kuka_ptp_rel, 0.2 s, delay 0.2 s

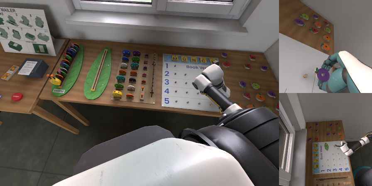R joints -14 45 93 18 -104 134, 226 -572 817, 0 -1 -100, -67 -74 0, 32, tips 15 22 124, 24 68 125, 7 70 125, -10 43 56, -22 42 51. Torso joints 412. Base. Camera 56 -26 1497, 46 -18 -87, -36 -93 0

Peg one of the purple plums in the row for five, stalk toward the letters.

PTP_REL {A1 0.02, A2 0.01, A3 -0.09, A4 0.02, A5 0.07, A6 -0.04}
GRIP(17.6)
SET_base({forward 13.2, left 31.4, turn_left -1.40})
